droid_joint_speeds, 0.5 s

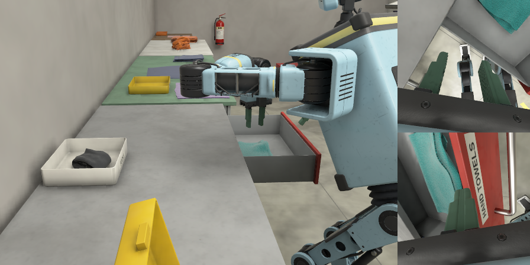R joints 122 80 -125 130 63 -32 99, 415 -276 803, 38 43 -82, -52 -63 -58, 0. L joints 116 35 -90 127 -93 90 -104, 377 106 893, 1 0 -100, -29 -96 0, 44. Torso joints 385. Base. Camera -463 1141 1330, 70 -63 -34, -67 -74 -1

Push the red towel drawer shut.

[-0.49, -0.11, 0.05, -0.22, -0.68, 0.45, 0.43, 1.00, 0.00, 0.00, 0.00, 0.00, 0.00, 0.00, 0.00, 0.60, 0.000, 0.000, 0.000, 0.000]
